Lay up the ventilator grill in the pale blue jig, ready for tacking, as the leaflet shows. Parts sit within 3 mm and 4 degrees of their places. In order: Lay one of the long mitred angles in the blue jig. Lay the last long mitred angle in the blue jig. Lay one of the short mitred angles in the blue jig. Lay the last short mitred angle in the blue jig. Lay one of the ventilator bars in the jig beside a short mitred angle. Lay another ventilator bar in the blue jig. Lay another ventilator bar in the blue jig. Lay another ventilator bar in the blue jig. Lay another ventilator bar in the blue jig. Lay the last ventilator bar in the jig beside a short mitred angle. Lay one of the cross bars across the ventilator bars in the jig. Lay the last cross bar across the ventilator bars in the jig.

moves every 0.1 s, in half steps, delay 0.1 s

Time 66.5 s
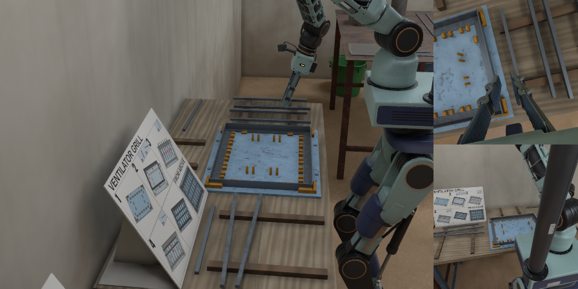C526 R560685718468595504514501599023e560559655

R524496522
R513498514
hold
hold
hold
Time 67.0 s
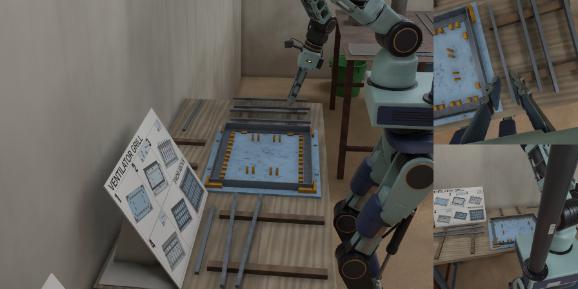C526 R565684724468595504514500599023e559559662

R472520502
R445540506
R433552508e467548496
R439552507e468550498
R453550505e474546501
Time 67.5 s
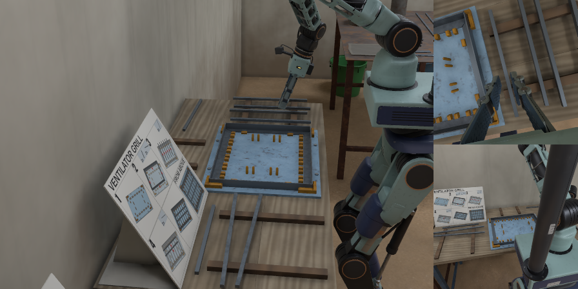C526 R557690725468595504514500599023e555566661

R466548503e478542504
R481540502e483536506
R489532501e486532509
R494518501
hold
